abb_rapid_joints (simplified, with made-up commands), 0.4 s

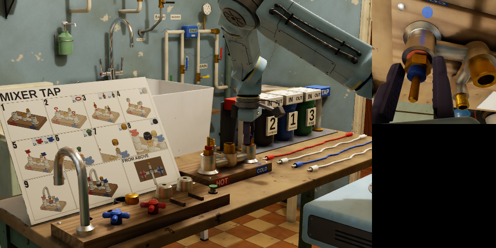R joints -33 56 -62 111 -100 -65 114, 535 -62 70, 0 0 -100, -40 92 0, 35. Torso joints 536. Base. Camera -324 1041 399, 69 -69 -20, -71 -71 0
MoveAbsJ [-33.2,56.3,-61.8,111.2,-99.6,-65.0,113.7], v10, fine, tool0;
g_MoveTo 35.2;
Set_torso [536.0];
Set_base [0.0,0.0,0.0];

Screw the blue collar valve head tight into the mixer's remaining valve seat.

MoveAbsJ [-30.6,52.9,-57.8,112.8,-104.0,-59.9,68.6], v40, fine, tool0;
Set_base [0.0,-0.1,0.0];
